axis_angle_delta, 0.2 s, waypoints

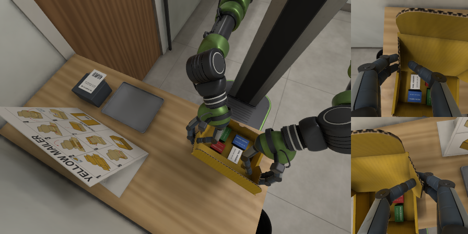R 642 -86 162, 53 -1 -85, -1 -100 1, 0, tips 0 6 137, 12 17 144, -12 20 144. L 644 85 162, 53 0 -85, 0 -100 0, 17, tips 0 5 143, 12 -30 147, -12 -28 147. Base. Camera 789 -57 670, -32 -25 -91, -53 84 -5

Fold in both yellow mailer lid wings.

right position: 0.0 0.1 0.0; thumb: 0.0 1.6 -1.0; index: 0.0 -2.0 -0.8; middle: 0.0 -2.0 -0.8
left position: 0.0 -0.1 0.0; rotation: -0.60 0.49 -0.63 0.1; gripper: 0.0; thumb: 0.0 -2.5 -1.7; index: 0.0 2.7 -0.9; middle: 0.0 2.7 -0.9
base: 0.0 0.0 0.0
